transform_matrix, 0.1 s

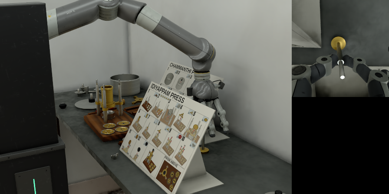R -179 -643 896, -5 -1 -100, -100 -1 5, 5, tips 0 -16 175, 30 99 174, 0 13 177, -30 98 175. Base. Camera -1373 180 1437, 86 -42 -29, -45 -90 -3
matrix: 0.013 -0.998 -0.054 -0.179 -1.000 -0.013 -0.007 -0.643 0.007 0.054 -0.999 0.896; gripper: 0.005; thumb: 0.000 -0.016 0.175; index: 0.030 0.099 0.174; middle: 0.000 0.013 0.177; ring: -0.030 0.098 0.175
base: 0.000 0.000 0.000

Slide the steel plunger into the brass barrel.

matrix: 0.013 -0.998 -0.054 -0.179 -1.000 -0.013 -0.008 -0.643 0.007 0.054 -0.999 0.908; gripper: 0.000; thumb: 0.000 0.002 0.167; index: 0.030 0.095 0.176; middle: 0.000 -0.013 0.164; ring: -0.030 0.096 0.175
